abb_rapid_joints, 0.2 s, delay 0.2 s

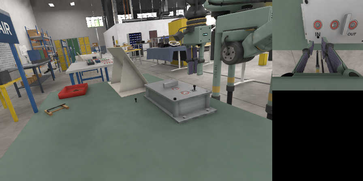R joints -66 114 61 126 54 97 -46, 544 -36 1014, 0 0 -100, -38 -93 0, 24. Torso joints 616. Base. Camera 1070 247 1139, -60 -74 -30, -75 65 -12
MoveAbsJ [-66.3,114.2,61.4,125.5,53.6,96.7,-45.5], vmax, fine, tool0;
g_MoveTo 23.9;
Set_torso [615.6];
Set_base [0.0,0.0,0.0];

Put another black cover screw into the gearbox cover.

MoveAbsJ [-66.2,111.8,64.5,129.0,57.3,94.2,-43.8], vmax, fine, tool0;
g_MoveTo 16.7;
